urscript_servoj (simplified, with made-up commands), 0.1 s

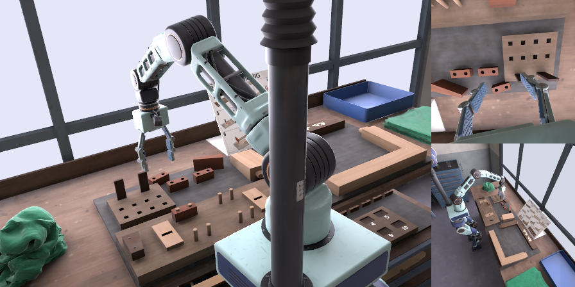R joints -10 49 -12 73 10 60 -9, 632 30 132, -2 0 -100, -10 100 0, 90. Torso joints 376. Base. Camera -449 490 731, 76 -49 -43, -56 -82 -7
servoj([-0.1736, 0.8517, -0.2111, 1.2757, 0.1813, 1.0513, -0.1586])
rq_move(89)
set_torso([0.376])
set_base([0.000, 0.000, 0.0000])

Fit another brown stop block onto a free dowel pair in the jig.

servoj([-0.1246, 1.0181, -0.1891, 1.0099, 0.1763, 1.1319, -0.2035])
